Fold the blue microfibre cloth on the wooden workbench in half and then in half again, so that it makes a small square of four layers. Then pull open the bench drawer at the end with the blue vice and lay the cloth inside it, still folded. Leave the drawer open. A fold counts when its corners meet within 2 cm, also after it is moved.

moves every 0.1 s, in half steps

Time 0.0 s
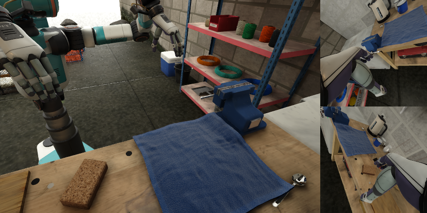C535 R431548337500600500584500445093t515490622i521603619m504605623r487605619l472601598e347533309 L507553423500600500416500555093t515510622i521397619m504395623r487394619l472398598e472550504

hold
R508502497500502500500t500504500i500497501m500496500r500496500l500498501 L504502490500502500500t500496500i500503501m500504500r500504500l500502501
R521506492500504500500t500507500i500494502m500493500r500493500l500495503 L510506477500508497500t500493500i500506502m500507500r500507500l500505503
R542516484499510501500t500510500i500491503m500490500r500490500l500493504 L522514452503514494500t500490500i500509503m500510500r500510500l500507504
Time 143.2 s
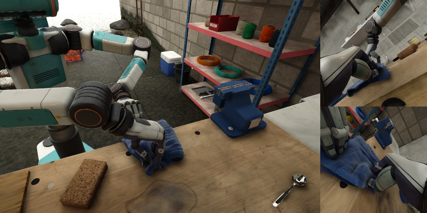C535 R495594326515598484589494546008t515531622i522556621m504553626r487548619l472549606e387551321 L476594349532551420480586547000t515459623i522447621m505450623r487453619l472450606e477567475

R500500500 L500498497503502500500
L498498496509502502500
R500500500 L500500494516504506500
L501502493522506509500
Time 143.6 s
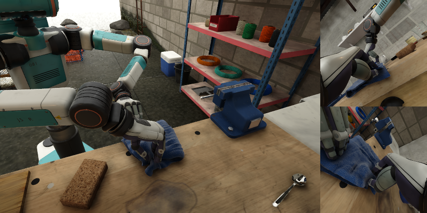C535 R496594325515598484589494545008t515531622i522556621m504553626r487548619l472549606e387551321 L476594348529557423479582553000t515459623i522447621m505450623r487453619l472450606e477563474

L504502493525506509500
L501500490527506508500e502430477
L498500487526508510500e497394462
Re500494500 L499500489525506509500e483362441
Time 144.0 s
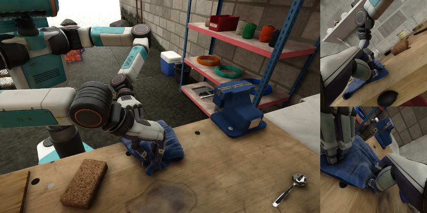C535 R496594326515598484589494546008t515531622i522556621m504553626r487548619l472549606e387551321 L476595346521572434477569569000t515459623i522447621m505450623r487453619l472450606e478547469

Re500494500 L504500496519502506500e475384448
L504498498511502502500e478426464
hold
L501498499503500500500
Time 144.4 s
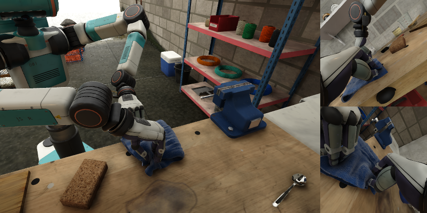C535 R496594325515598484589494546008t515531622i522556621m504553626r487548619l472549606e387550321 L477595346518579441476562575000t515460623i521447621m505450623r487453619l472450606e474530461

hold
hold
L497498503m501512493r500499500l500499500
L497498506t504471483i499513494m500504496r500493501l498494501
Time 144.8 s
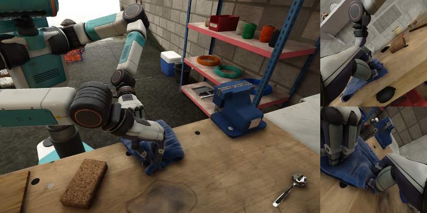C535 R496594326515598484589494546008t515531622i522556621m504553626r487548619l472549606e387550321 L477595346518579442476561576000t515459623i521447621m504450623r487453619l472450606e474529461

L497500506t501498496i499494501m500489500r499484502l498484502
L499502504t500516499i499485502m501477501r500480501l500478502
L499506504t499521499i498480502m501479500r500483500l501484501
L499506504t499522500i498482501m500484499r501490499l501489500
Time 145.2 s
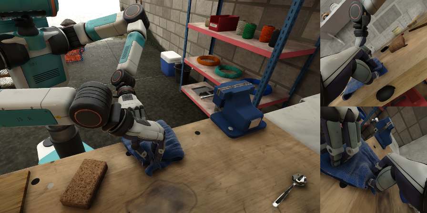C535 R496594326515598484589494546008t515531622i522556621m504553626r487548619l472549606e387550321 L476596347518579442476561576021t516469622i521434622m504432623r487434621l471430608e474529461

L499506504t499510500i499492500m500494499r501493499l502494499
L496506504t500502500i500498500m500498500
L496506504
L499506504r500499500
